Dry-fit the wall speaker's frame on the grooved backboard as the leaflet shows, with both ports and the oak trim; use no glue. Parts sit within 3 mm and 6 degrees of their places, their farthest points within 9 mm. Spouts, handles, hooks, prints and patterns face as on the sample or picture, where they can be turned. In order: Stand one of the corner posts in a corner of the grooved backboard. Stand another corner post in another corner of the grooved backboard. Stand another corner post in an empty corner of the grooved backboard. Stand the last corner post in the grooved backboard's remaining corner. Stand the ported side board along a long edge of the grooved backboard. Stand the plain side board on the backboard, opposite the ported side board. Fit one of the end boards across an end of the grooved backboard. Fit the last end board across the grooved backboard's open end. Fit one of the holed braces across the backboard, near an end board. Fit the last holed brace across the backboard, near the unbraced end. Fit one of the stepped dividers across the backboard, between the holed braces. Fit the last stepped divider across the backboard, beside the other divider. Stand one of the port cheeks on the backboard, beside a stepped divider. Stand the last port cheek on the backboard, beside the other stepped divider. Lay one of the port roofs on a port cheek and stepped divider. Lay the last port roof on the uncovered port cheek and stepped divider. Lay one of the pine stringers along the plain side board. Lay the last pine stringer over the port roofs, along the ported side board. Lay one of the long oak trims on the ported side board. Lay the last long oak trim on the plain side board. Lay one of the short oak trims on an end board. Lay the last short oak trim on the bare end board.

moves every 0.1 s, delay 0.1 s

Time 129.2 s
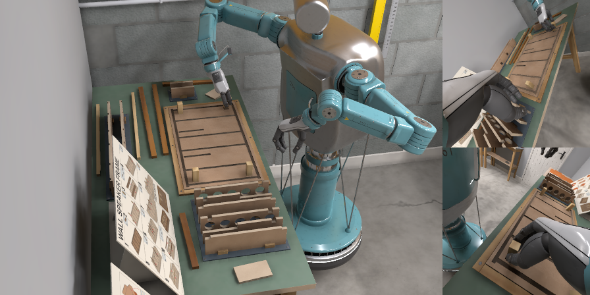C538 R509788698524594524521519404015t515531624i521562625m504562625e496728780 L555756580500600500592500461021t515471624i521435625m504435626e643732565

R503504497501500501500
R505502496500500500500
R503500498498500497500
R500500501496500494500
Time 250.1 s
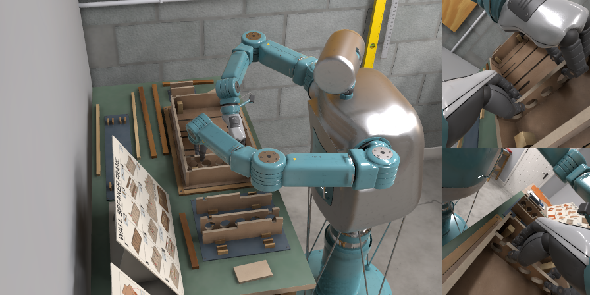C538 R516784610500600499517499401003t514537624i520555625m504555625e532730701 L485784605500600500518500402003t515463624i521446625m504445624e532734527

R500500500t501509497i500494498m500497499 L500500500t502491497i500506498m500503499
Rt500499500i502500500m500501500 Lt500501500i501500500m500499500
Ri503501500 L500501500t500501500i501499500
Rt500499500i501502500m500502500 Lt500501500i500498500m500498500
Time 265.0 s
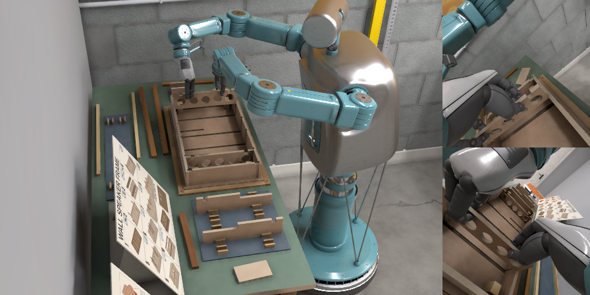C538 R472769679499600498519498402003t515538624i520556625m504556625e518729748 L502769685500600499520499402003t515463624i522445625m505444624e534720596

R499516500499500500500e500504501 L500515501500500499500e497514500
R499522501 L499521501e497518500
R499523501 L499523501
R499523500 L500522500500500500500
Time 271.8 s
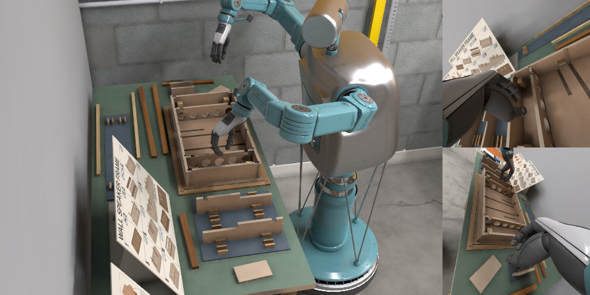C538 R502756726500600500450500413020t515529624i521564625m504564625e565731789 L504773599501600501577499564019t515470624i522436626m504436625e554712550

L500500472499480500500e506498496
L500500472500480500500e505500495
L500499472500481500500e505501495
L501499471500481500500
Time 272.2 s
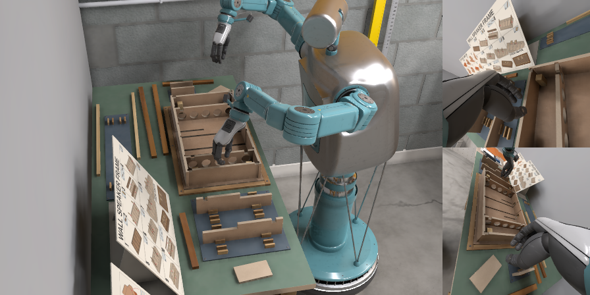C538 R502756726500600500450500413020t515529624i521564625m504564625e565731789 L504773588500600501555499583019t515470624i522436626m504436625e556712548

L501499472499480500500
L500500472499480500500
L500500472500481500500
Re499500500 L500500472500481500500e505493498
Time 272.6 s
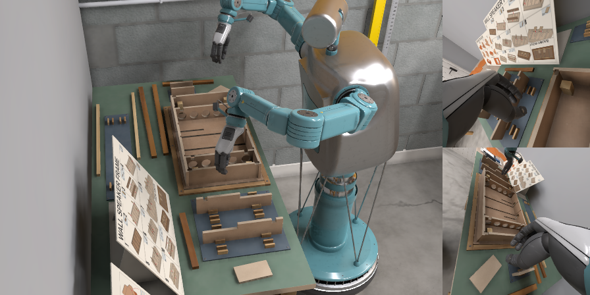C538 R502756726500600500450500413020t515529624i521564625m504564625e565731789 L504773576500600501530499595019t515470624i522436626m504436625e558714545

L501500472500480500500e505489500
L500499472499480500500
L500499472500481500500
L501500472500481500500
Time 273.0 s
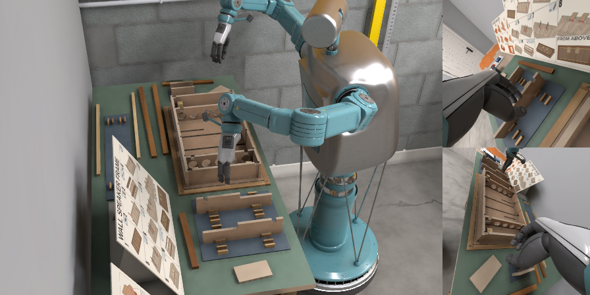C538 R502756726500600500450500413020t515529624i521564625m504564625e565731789 L504773564500600501502499600019t515470624i522436626m504436625e560711544

L501502475500482500500
L500508482499487499500
L500514490499493500500
L500511496
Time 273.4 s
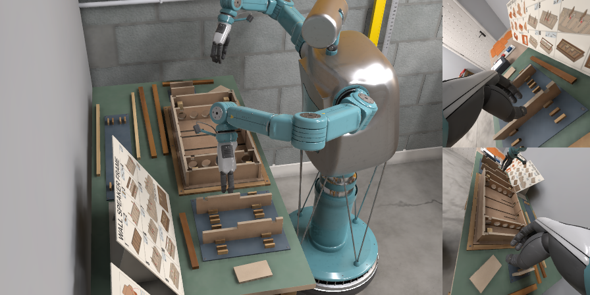C538 R502756726500600500450500413020t515529624i521564625m504564625e565731789 L504776556500600500483500598019t515470624i522436626m504436625e560714543

L500505499500500500500
hold
L500500501
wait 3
L500507500
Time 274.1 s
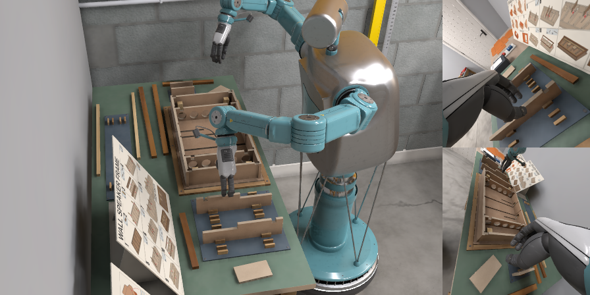C538 R502756726500600500450500413020t515529624i521564625m504564625e565731789 L504777556500600500483500598019t515470624i522436626m504436625e560715543

L501514500
L501519499499500500500
L500517499
L500511500
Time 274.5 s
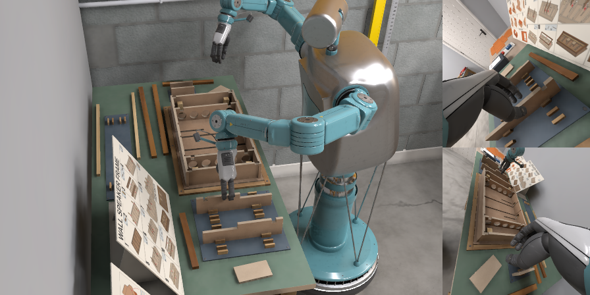C538 R502756726500600500450500413020t515529624i521564625m504564625e565731789 L505783556500600500483500598019t515470624i522436626m504436625e559718543

hold
L500500500
Lt500498500i500503500m500502500
Lt500496500i500505500m500504500
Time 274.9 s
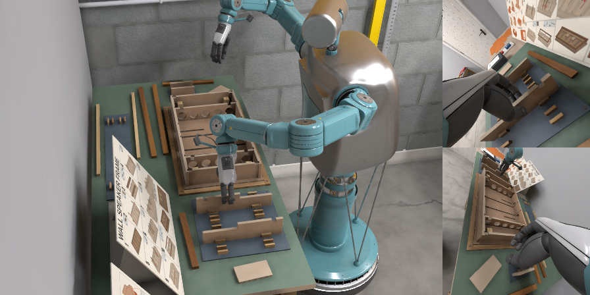C538 R502756726500600500450500413020t515529624i521564625m504564625e565731789 L505785556500600500483500598018t515470624i522437626m504436625e559718543

Li500506500
Lt500496500i500506499m500504500
Lt500496500i500506499m500504500
Li500505500m500504500
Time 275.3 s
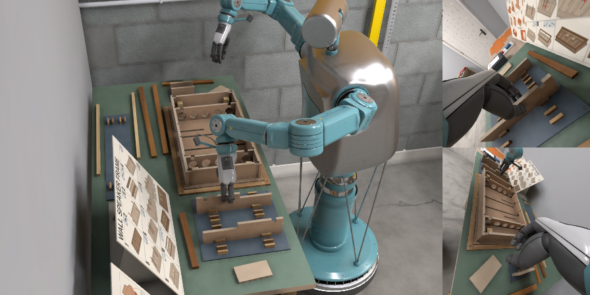C538 R502756726500600500450500413020t515529624i521564625m504564625e565731789 L504785556500600500483500598008t515466624i522444625m504441625e559718543

Lt500501500i499499500m500504500
Lm500504501
Lm500505501
Lt500492498i500506499m501501499
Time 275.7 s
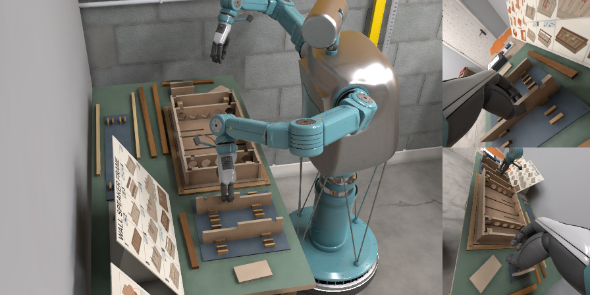C538 R502756726500600500450500413020t515529624i521564625m504564625e565731789 L504785556500600500483500598008t515467625i521443625m504445626e559718543

Lt502478492i499514495m501504496
Lt504467485i499521490m501509493
Lt504466483i498522488m500511493
Lt504467484
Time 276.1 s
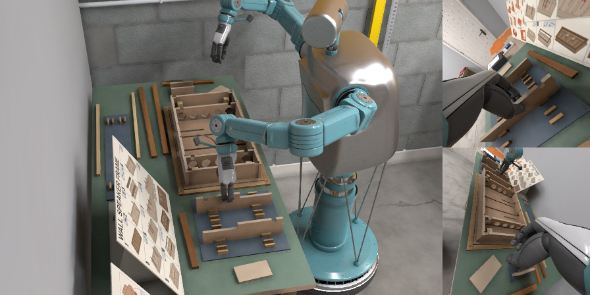C538 R502756726500600500450500413020t515529624i521564625m504564625e565731789 L504785556500600500483500598003t515463624i520446625m504445625e559718543

Li499522489m501511495
Lm502510495
hold
hold
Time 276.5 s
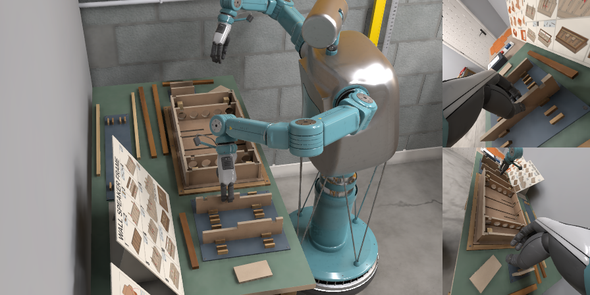C538 R502756726500600500450500413020t515529624i521564625m504564625e565731789 L505785556500600500483500598003t516463624i521446625m505445625e559718543

L500490500e501493501
L500478501e503488501
Re500500500 L500463503500502500500e506480502
L499454506500505500500e507470506
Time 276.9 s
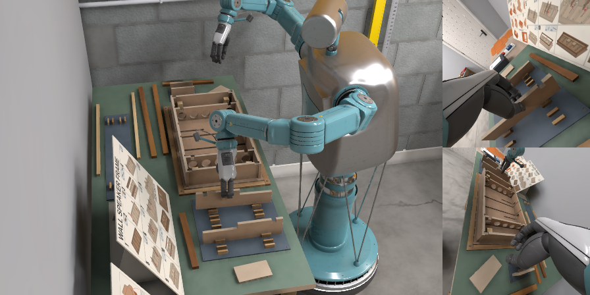C538 R502756726500600500450500413020t515529624i521564625m504564625e565731789 L504779556500600500483500599003t516463624i521446625m505445625e559716543

L498456513499510501500e506470508
L496466521499515501500
L496481525499519501500
L496492526498520501500
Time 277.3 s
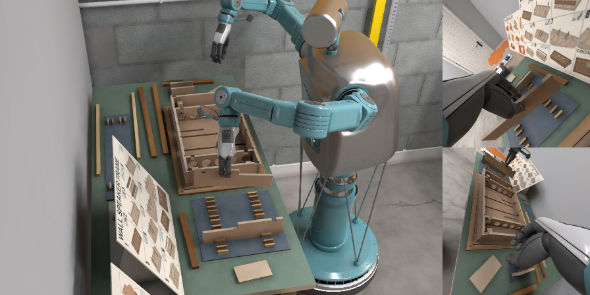C538 R502756726500600500450500413020t515529624i521564625m504564625e565731789 L503763562498600499499501600003t516463624i521446625m505445625e562705546

L497497526498519501500
L497498526499519501500
L497498526499520501500
L498498526499520502500e500494504
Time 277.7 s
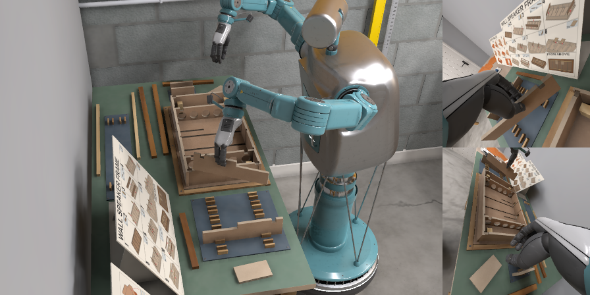C538 R502756726500600501450500413020t515529624i521564625m504564625e565731789 L502761574496600497531504595003t516463624i521446625m505445625e561703548

L499498526498519502500
L499498525498519501500
L499498525499520501500
L499499524499520501500
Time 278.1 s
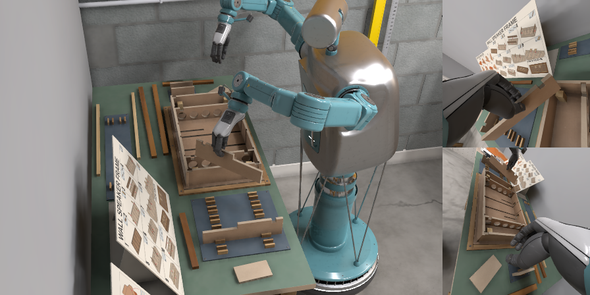C538 R502756726500600500450500413020t515529624i521564625m504564625e565731789 L501760585493600496556508582003t516463624i521446625m505445625e560701549

L500499524499519501500t505468484m500511494
L500498525499519501500
L500498524499519502500
L500498523498520502500
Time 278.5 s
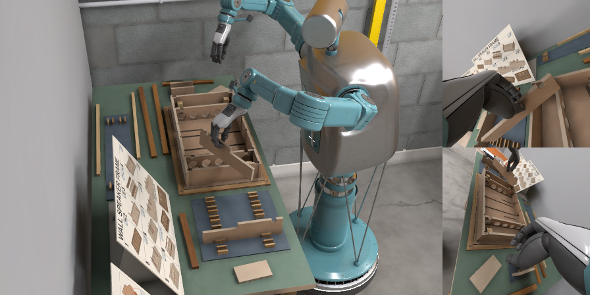C538 R502756726500600500450500413020t515529624i521564625m504564625e565731789 L501760595490599496576510564003t516463624i521446625m505445625e560701550

L501498523498520501500
L501499523499519501500
L501499523500519502500
L501498522500520502500
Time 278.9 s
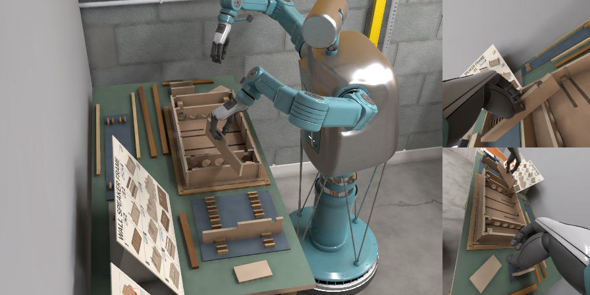C538 R502756726500600500450500413020t515529624i521564625m504564625e565731789 L501759605486599497591513540003t516463624i521446625m505445625e560702550

L501498521499520501500
L501498521499519501500
L502499521500519502500
L502498520501520502500e503502497
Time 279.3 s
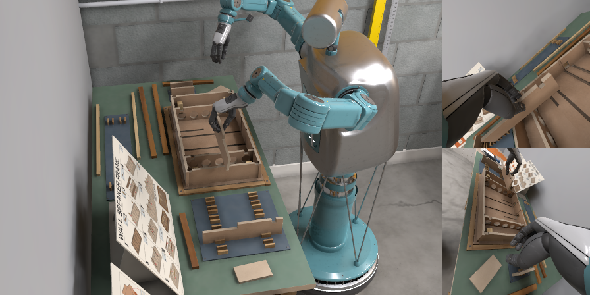C538 R502756726500600500450500413020t515529624i521564625m504564625e565731789 L501759614484599500598516513003t516463624i521446625m505445625e560703549

L501498519501520502500
L501498519501519502500
L501499519501519502500
L501498518501520502500
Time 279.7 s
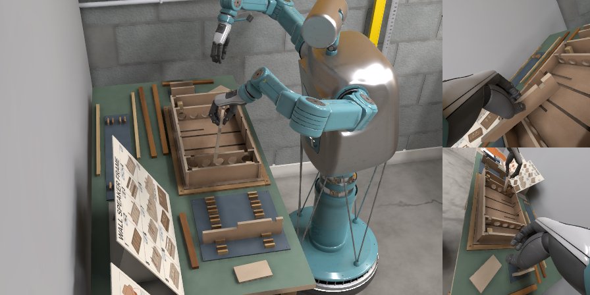C538 R502756726500600500450500413020t515529624i521564625m504564625e565731789 L502758622482598506597518485003t516463624i521446625m505445625e560705547

L501498517501520501500
R500500499 L501498517502519501500e501504497
R497499492501498500500 L501498517502519502500e500503499
R494498482502496499500 L500498517502520502500e499504499
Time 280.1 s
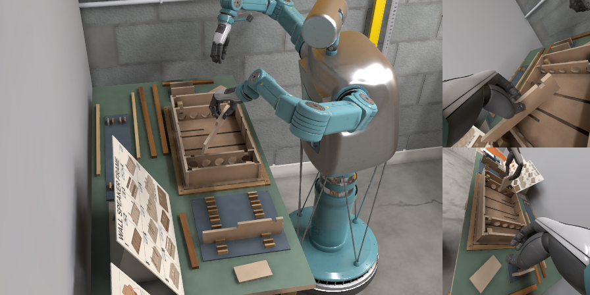C538 R502756725500600501451501413020t515529624i521564625m504564625e564730789 L502757630483598513589521459003t516463624i521446625m505445625e561707546

R489496469503493499500 L500499516502520502500e498504500
R486495459504490499500 L499499516502519502500e496504502
R484495452504487499500 L499498516501519502500
R483495450505487499500e452481467 L499498516501520502500
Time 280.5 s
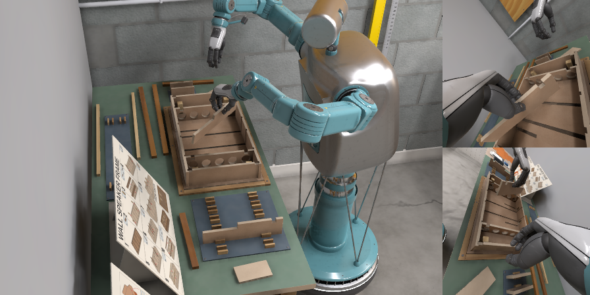C538 R497754709501600506463506407020t515529624i521564625m504564625e547726781 L502757637485597519573524436003t516463624i521446625m505445625e559709547

R483494449505487499500 L499499515501520502500
R484494449505487499500 L499499515502520502500
R484495449505487499500 L498499515502520501500
R483495450505487499500 L497499515501520502500
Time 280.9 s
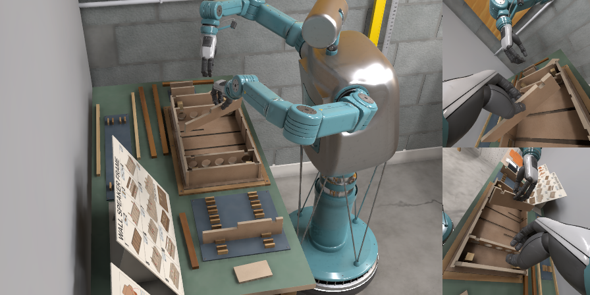C538 R490752689501599514481514403020t515529624i521564625m504564625e529719763 L502756644489596525552527419003t516463624i521446625m505445625e554713549

R483494450505487499500e470486446 L497499514501520502500
R483494449505487499500 L498498515502520502500
R483494449505487499500 L497499514502519502500
R484495449504487499500 L497501513501518502500
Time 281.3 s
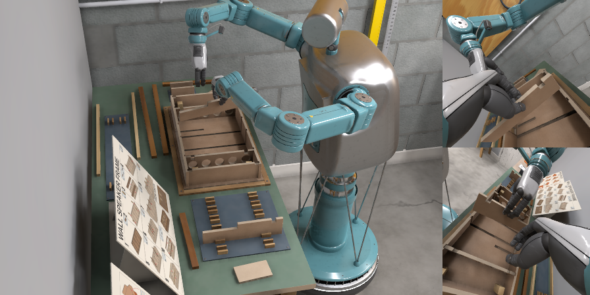C538 R483749668500598522501522402020t515529624i521564625m504564625e517714738 L501756650495595530527530408003t516463624i521446625m505445625e548723554

R484495451504487499500 L497508509501512502500
R486497455504488500500 L499514505501506501500
R491505469503492500500 L500512502500502501500
R495512485
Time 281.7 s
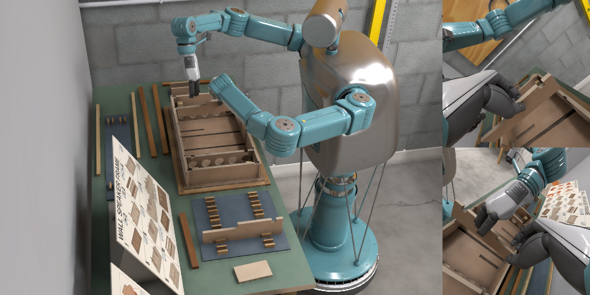C538 R477749650498596527517527405020t515529624i521564625m504564625e514713712 L500760652497595531515531406003t516463624i521446625m505445625e545729558

R497511497
R499504499500500501500
R500500499 L500500499
hold
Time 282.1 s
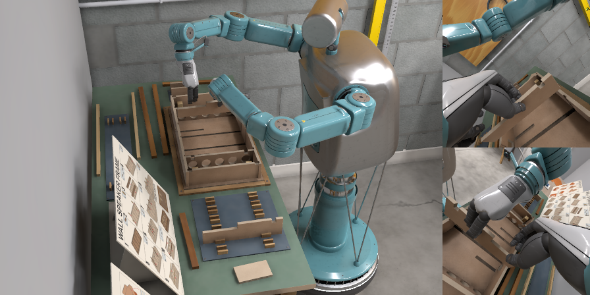C538 R476751649497596528517528405020t515529624i521564625m504564625e514715711 L500760653497595531515531406003t516463624i521446625m505445625e545729558

hold
hold
R500506500 L500502500499500500500
R500512500e499502504 L500504500499499500500
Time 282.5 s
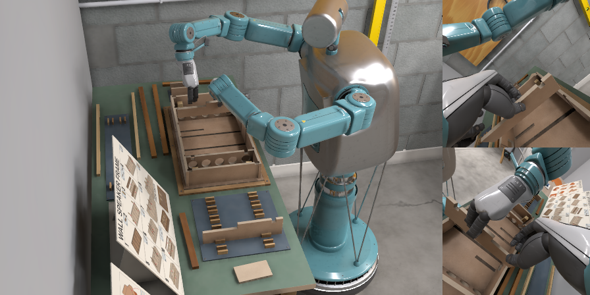C538 R476752649497596528517528405020t515529624i521564625m504564625e514715711 L500761653497595530515530406003t516463624i521446625m505445625e544729558

R500518501 L500505500499499500500t504469485i498523488
R500520501 L500504499499499500500
R500522500 L500502500499499500500
R500522500
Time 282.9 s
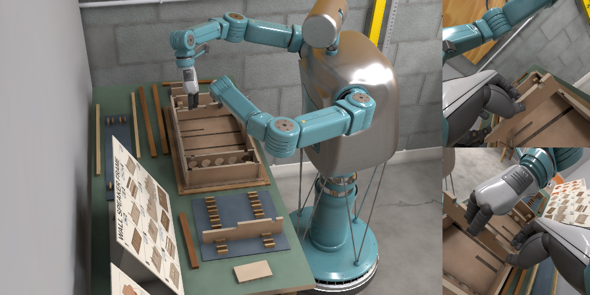C538 R476760649497596528517528405020t515529624i521564625m504564625e513718713 L500762652496596529517529406003t516463624i521446625m505445625e544729558

R500520500
R500516500
R500509500
hold
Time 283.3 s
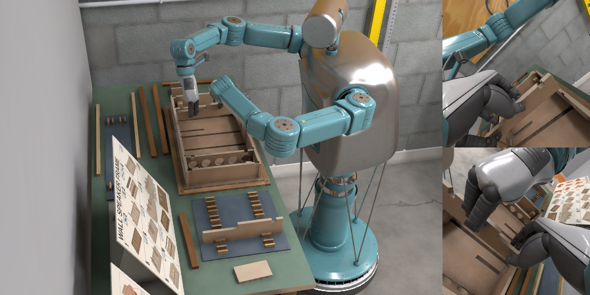C538 R476767649497596528517528405020t515529624i521564625m504564625e512722715 L500762653496596529517529406003t516463624i521446625m505445625e544729558

hold
Rt501503500i500497500m500497500
Rt501505500i500495500m500495500
Ri500495500m500495500
Rt500504500i500495500m500495500
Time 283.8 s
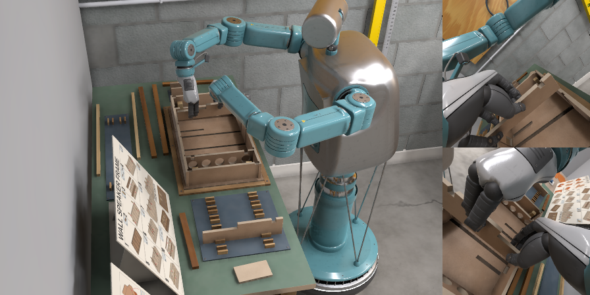C538 R476767649497596528517528405013t515533624i521561626m504561625e512722715 L500762653496596529517529406003t516463624i521446625m505445625e544729558

Rt500504500i500495500m500495500
Rt500504500i500494500m500495500
Rt500501500i500498500m500499500
Rt501514495i499491496m500496497
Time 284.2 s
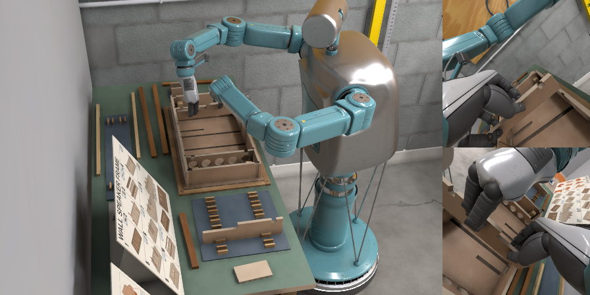C538 R476767649497596528517528405006t515535625i521556626m504556626e512722715 L500762653496596529517529406003t516463624i521446625m505445625e544729558

Rt503527488i498484492m500492495
Rt504534482i498478488m500488493
hold
Rt505533483i499477489m501488494
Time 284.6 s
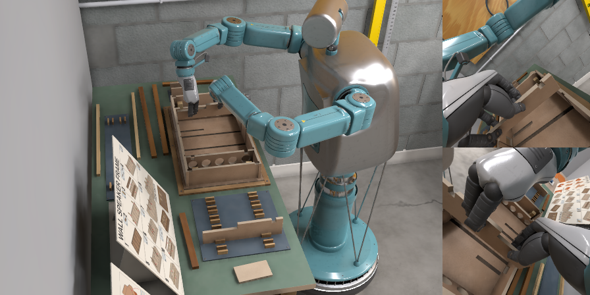C538 R476767649497596528517528405003t515538624i521555625m504556625e512722715 L500762653496596529517529406003t516463624i521446625m505445625e544729558

hold
hold
R500507501499500499500 L500506500499500499500e500498500
R500512501 L500512500
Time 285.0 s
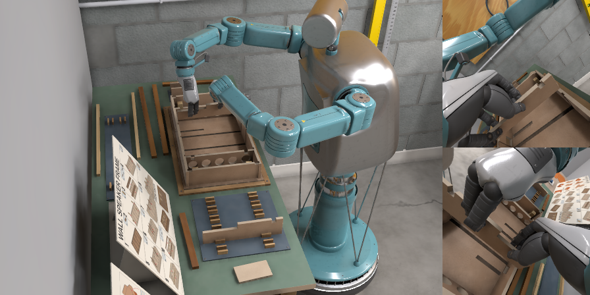C538 R476768649498596527517527405003t516538624i522555625m504556625e512723715 L500763653497596528517528406003t516463624i521446625m505445625e544729558

R499512501499500499500 L499511501499501499500
R500508500 L500507500
R500504500 L500504500
R500502500
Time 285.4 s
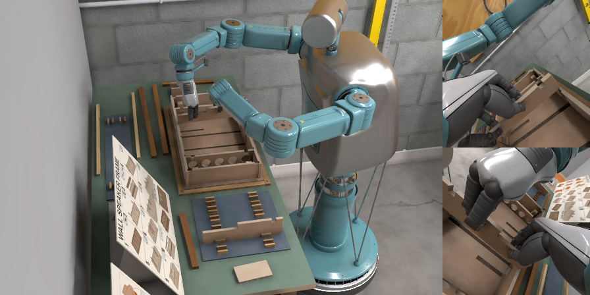C538 R476771650499597526517526405003t516538624i522555625m504556625e512725716 L500767653498596528516528405003t516463624i521446625m505445625e544730558

R498501499 L498501500
R497501499500500501500 L498501499500500501500
R499501500500500502500 L499502500499500502500
R500502500499500503500 L500503500499499503500
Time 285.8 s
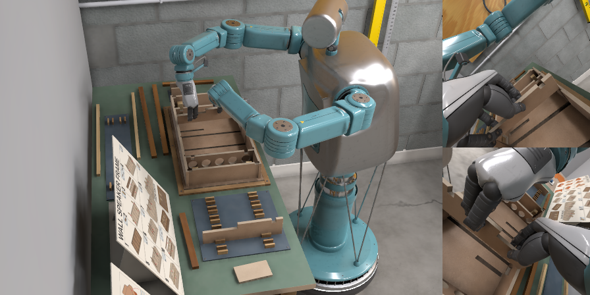C538 R476772649498597526517526405003t516537624i522555625m504556625e512725715 L500767653497596528516528405003t516463624i521446625m505445624e544730558

R500502498 L501503498
R500501497 L500501496499500500500
R500501499495500499500e500501508 L500501500494500498500
R499501504489500498500 L499500506489500498500
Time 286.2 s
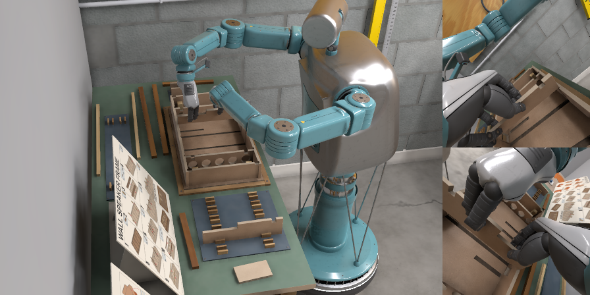C538 R476772649496597523517524404003t516537624i522555625m504555625e512725718 L500768652496597524516525404003t516463624i521446625m505445624e544729558

R498501507486500497500 L498501510486500498500
R498503508486500497500 L498502510486500498500
R498505507487500498500 L498504509488500498500
R498506507489500498500 L498505508490500498500
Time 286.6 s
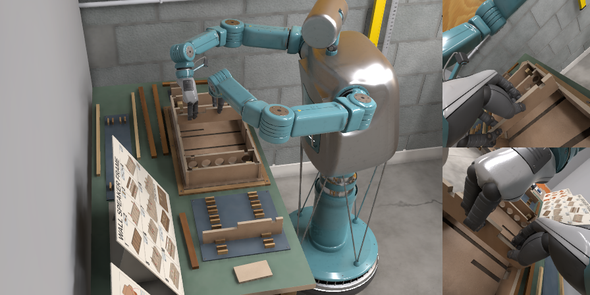C538 R476773651499600504517504402003t516538624i522555625m504556625e512730728 L500769655499600506517506402003t516463624i521446625m505445624e540722568

R499505505 L499504505493500498500
R499503502498500499500 L499502502
hold
hold
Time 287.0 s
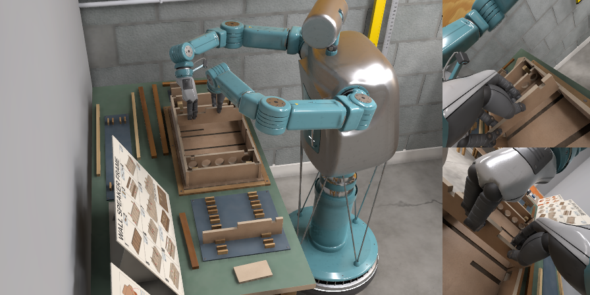C538 R476773652501600498517498401003t516538624i522555625m504556625e512733730 L499769656500600499517499401003t516463624i521446625m505445624e538720572

hold
R499508500500500500500 L500508500e500500500
R499515500 L500515500499500499500
R499521501 L500520500
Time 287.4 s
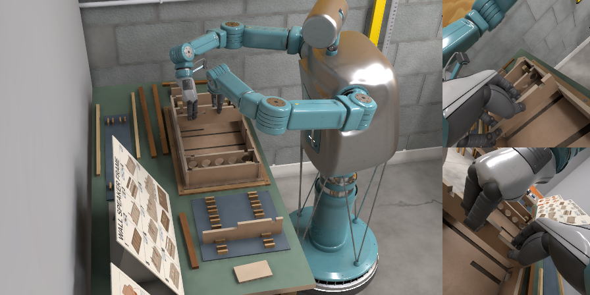C538 R476775652501600498517498401003t516538624i522555625m504556625e513733730 L499771656500600499517499401003t516463624i521446625m505445624e538720572

R499523501500500500500 L499523501
R499523500 L499523500
R499522500 L500522500
R499519500e500506499 L500519500
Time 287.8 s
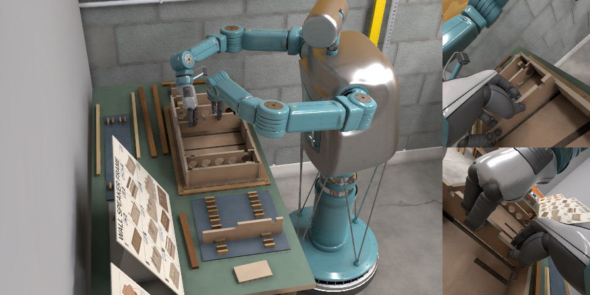C538 R476783652501600497517497401003t516538624i522555625m504556625e513739731 L499779656501600499517498401003t516463624i521446625m505445624e538724572

R499516500e500504499 L500517500
R500511501 L501511500
R501509501 L501508500
R500506501 L501507500
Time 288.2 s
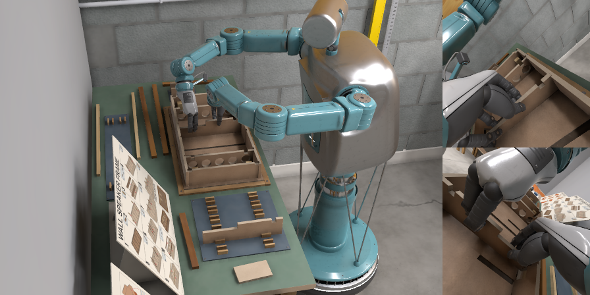C538 R476788652501600497517497401003t516538624i522555625m504556625e513740731 L499783656501600499517498401003t516463624i521446625m505445624e537726572

R501506500 L501507500
R501506500 L501507500
R500506500 L501506500
L501506500
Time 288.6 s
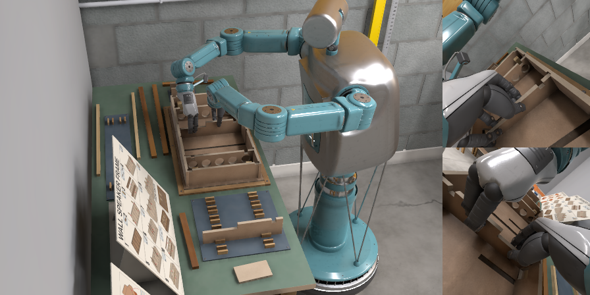C538 R476789652500600497517497401003t516537624i522555625m504555625e513740731 L500785656501600499517499401003t516463624i521446625m505445624e537727572

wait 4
R500503500t503533483i497477488m500489495 L500503500
R500501501500500500500t502526489i498482492m500492497 L500501500t503476490i499518491m500507497
R500500500t501509497i499494498m500497499 L500500501500500500500t501492498i500506498m500503499
Rt500499500i499500500m501500500 Lt500501500i500499500m500499500
